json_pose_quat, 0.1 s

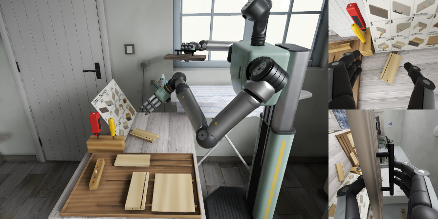R 375 -348 443, 26 96 -2, 1 2 100, 47, tips 0 -34 145, 23 31 147, 0 30 146, -23 30 146. L 596 -25 215, 74 0 -67, -14 -98 -15, 102, tips 0 60 145, 23 -60 147, 0 -59 146, -23 -61 147. Base. Camera 453 1106 725, 4 -91 -42, -100 -4 -2
{"right": {"position": [0.375, -0.348, 0.443], "rotation": [0.093, 0.096, 0.707, 0.695], "gripper": 0.047, "thumb": [0.000, -0.034, 0.145], "index": [0.023, 0.031, 0.147], "middle": [0.000, 0.030, 0.146], "ring": [-0.023, 0.030, 0.146]}, "left": {"position": [0.596, -0.025, 0.215], "rotation": [0.040, -0.910, 0.095, -0.403], "gripper": 0.102, "thumb": [0.000, 0.060, 0.145], "index": [0.023, -0.060, 0.147], "middle": [0.000, -0.059, 0.146], "ring": [-0.023, -0.061, 0.147]}, "base": [0.000, 0.000, 0.000]}

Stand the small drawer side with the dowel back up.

{"right": {"position": [0.374, -0.348, 0.443], "rotation": [0.093, 0.096, 0.707, 0.694], "gripper": 0.033, "thumb": [0.000, 0.002, 0.131], "index": [0.023, 0.011, 0.142], "middle": [0.000, 0.010, 0.140], "ring": [-0.023, 0.009, 0.140]}, "left": {"position": [0.605, -0.026, 0.214], "rotation": [0.079, -0.903, 0.160, -0.392], "gripper": 0.101, "thumb": [0.000, 0.061, 0.146], "index": [0.023, -0.056, 0.147], "middle": [0.000, -0.055, 0.146], "ring": [-0.023, -0.057, 0.147]}}
